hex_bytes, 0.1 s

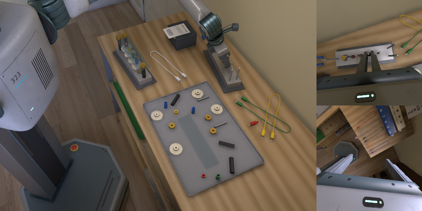R -312 562 39, 0 100 0, -26 0 -97, 128. L 288 941 928, 41 91 10, 24 0 -97, 13. Base. Camera 1789, -2 80 59, 100 2 0

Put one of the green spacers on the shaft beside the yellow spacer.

800800800800800800000800800800800800800D26800800800
